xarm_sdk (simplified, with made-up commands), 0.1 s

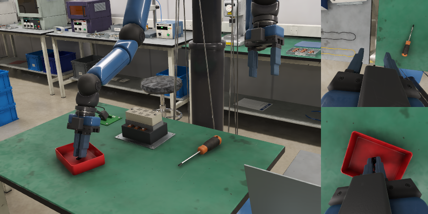R 653 -346 27, 42 -9 -90, -21 -98 0, 11. L 587 215 282, 42 0 -91, -51 -83 -23, 56. Base. Camera 1568 141 560, -91 -21 -36, -20 98 -5
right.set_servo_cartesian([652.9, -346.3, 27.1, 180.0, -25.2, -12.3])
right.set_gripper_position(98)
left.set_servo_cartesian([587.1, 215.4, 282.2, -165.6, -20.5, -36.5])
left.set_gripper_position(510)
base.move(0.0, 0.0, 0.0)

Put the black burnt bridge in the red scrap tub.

right.set_servo_cartesian([652.9, -346.9, 24.2, 180.0, -25.3, -12.4])
right.set_gripper_position(215)
left.set_servo_cartesian([586.7, 215.6, 282.4, -165.6, -20.5, -36.5])
base.move(0.2, 0.1, 0.0)
